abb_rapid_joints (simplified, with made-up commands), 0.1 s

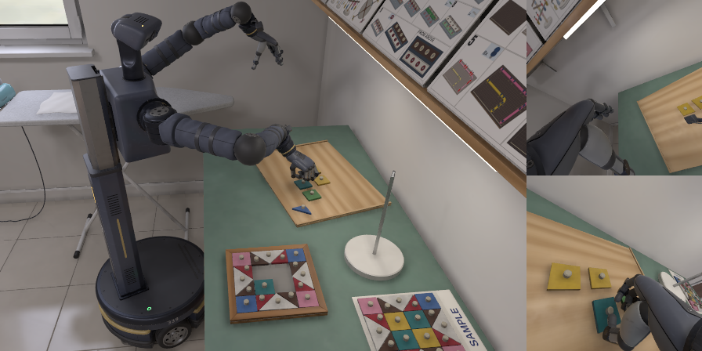R joints 97 62 -114 109 47 -79 105, 544 -381 850, 3 -4 -100, 68 -74 5, 13, tips 18 28 106, 17 67 108, 6 44 74, -10 40 66, -22 39 60. L joints 118 -1 -74 68 76 -101 67, 538 -91 1218, 0 0 -100, -100 0 0, 96, tips 15 12 123, 21 -106 124, 4 -106 125, -13 -107 122, -28 -104 102. Torso joints 624. Base. Camera -251 -1422 1740, 42 72 -56, 87 -49 2
T_ROB_R: MoveAbsJ [96.7,62.1,-113.8,109.1,46.6,-79.1,104.8], v10, fine, tool0;
T_ROB_R: g_MoveTo 12.6;
T_ROB_R: Set_thumb [17.6,27.7,106.4];
T_ROB_R: Set_index [17.3,66.8,107.9];
T_ROB_R: Set_middle [6.2,43.8,73.8];
T_ROB_R: Set_ring [-10.0,39.9,66.1];
T_ROB_R: Set_little [-21.5,39.1,59.6];
T_ROB_L: MoveAbsJ [118.4,-1.4,-74.4,68.0,75.9,-101.2,67.0], v10, fine, tool0;
T_ROB_L: g_MoveTo 96.0;
T_ROB_L: Set_thumb [15.1,12.0,123.1];
T_ROB_L: Set_index [21.1,-105.7,124.2];
T_ROB_L: Set_middle [4.0,-106.2,125.3];
T_ROB_L: Set_ring [-12.5,-106.9,121.6];
T_ROB_L: Set_little [-28.1,-104.4,102.2];
Set_torso [624.3];
Set_base [0.0,0.0,0.0];

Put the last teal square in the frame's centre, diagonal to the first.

T_ROB_R: MoveAbsJ [95.0,61.7,-114.1,108.4,45.4,-78.0,105.8], v100, fine, tool0;
T_ROB_R: g_MoveTo 5.4;
T_ROB_R: Set_thumb [17.6,32.0,106.4];
T_ROB_R: Set_index [18.3,61.5,108.0];
T_ROB_R: Set_middle [6.2,44.1,73.3];
T_ROB_R: Set_ring [-10.0,39.9,65.9];
T_ROB_R: Set_little [-21.2,39.2,59.0];
